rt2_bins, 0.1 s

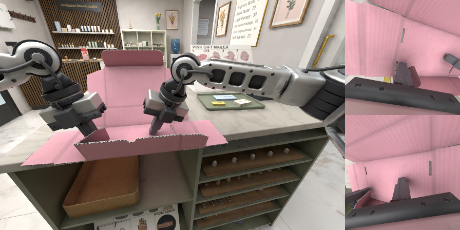R 474 -28 897, 22 40 -89, 9 -92 -39, 0. L 440 119 901, -1 -25 -97, -5 -97 25, 0. Base. Head -12 27. Camera 129 -18 1122, 87 -18 -45, -20 -98 0

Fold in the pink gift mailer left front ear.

0 128 128 128 128 128 128 254 121 122 128 123 128 128 254 128 128 128 128 128
